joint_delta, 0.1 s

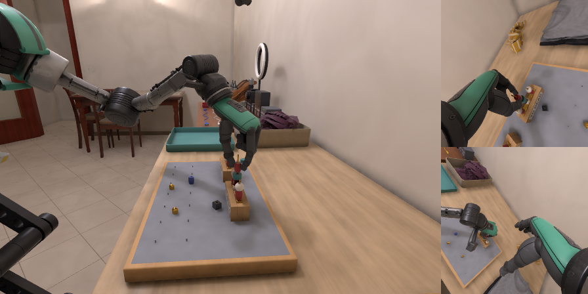R joints 109 19 -60 79 -105 93 -153, 552 4 426, 0 0 -100, 86 52 0, 96, tips 15 -12 123, 21 106 124, 4 106 125, -13 107 122, -28 104 102. L joints 59 26 -40 90 45 -77 9, 612 88 132, 1 0 -100, -86 50 -1, 5, tips 15 -32 124, 16 -59 125, 7 -45 63, -10 -43 56, -22 -41 51. Torso joints 228. Camera 576 -359 319, -1 95 -32, 100 1 1

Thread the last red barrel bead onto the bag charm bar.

L499500500499500501500501t500501500i500499500m500501501r500500500l501501501
